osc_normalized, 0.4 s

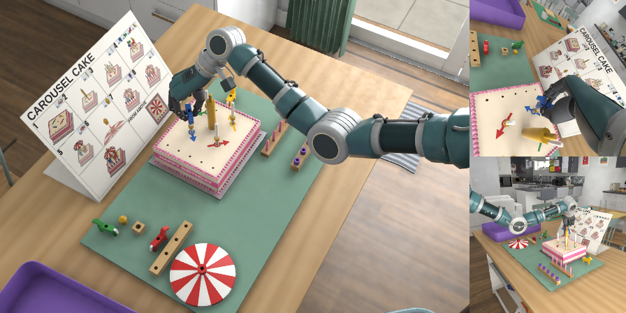R 572 -574 168, -1 1 -100, 100 7 -1, 9, tips 16 34 124, 24 58 126, 7 58 125, -10 42 56, -22 41 51. Base. Camera 595 235 1143, -10 -56 -82, -99 17 0

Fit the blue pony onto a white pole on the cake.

[0.002, 0.001, -0.062, 0.000, 0.000, 0.000, 1.00, 0.000, 0.000, 0.000, 0.000, 0.000, 0.000, 0.000, 0.000, 0.000, 0.000, 0.000, 0.000, 0.000, 0.000, 0.000, 0.000, 0.000, 0.000]
